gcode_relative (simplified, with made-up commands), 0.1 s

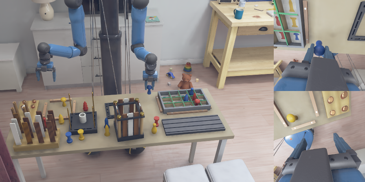R 311 -410 161, 8 -7 -99, 0 -100 7, 94. L 345 280 111, 0 -1 -100, 0 -100 1, 35. Base. Camera 1901 137 1226, -81 3 -59, 3 100 1

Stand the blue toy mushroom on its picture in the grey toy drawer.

T2 G91 G1 X-2.8 Y23.2 Z-1.0 A0.0 B0.0 C0.0 S0.4
